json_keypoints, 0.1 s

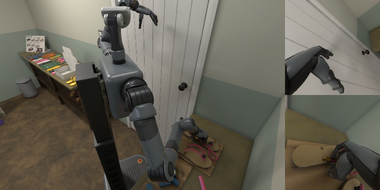R 471 -214 24, 0 -4 -100, 98 -19 1, 6, tips 17 30 108, 25 62 109, 6 44 75, -13 40 67. L 353 371 660, 27 19 -95, -91 37 -19, 96, tips 17 13 122, 29 -106 123, 6 -107 125, -18 -107 121. Base. Camera -68 -663 848, 27 77 -58, 94 -35 -3
{"right": {"points": [470.8, -208.8, 143.6, 458.3, -211.7, 23.6, 484.3, -216.6, 23.9], "thumb": [17.3, 30.2, 107.6], "index": [25.4, 62.4, 108.9], "middle": [5.6, 43.8, 74.8], "ring": [-13.1, 39.9, 67.0]}, "left": {"points": [321.2, 348.8, 773.0, 300.5, 392.6, 648.8, 406.2, 350.1, 670.4], "thumb": [16.9, 12.7, 121.9], "index": [29.1, -106.0, 123.5], "middle": [5.6, -106.9, 124.6], "ring": [-18.0, -107.0, 121.0]}, "base": [0.0, 0.0, 0.000]}

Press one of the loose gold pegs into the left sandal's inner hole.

{"right": {"points": [472.2, -209.5, 140.6, 459.6, -212.0, 20.5, 485.5, -217.6, 20.8], "thumb": [17.3, 29.6, 107.1], "index": [25.3, 62.1, 108.6], "middle": [5.6, 44.1, 74.7], "ring": [-13.1, 40.5, 66.8]}, "left": {"points": [321.3, 349.0, 772.9, 300.6, 392.7, 648.7, 406.4, 350.3, 670.3]}}
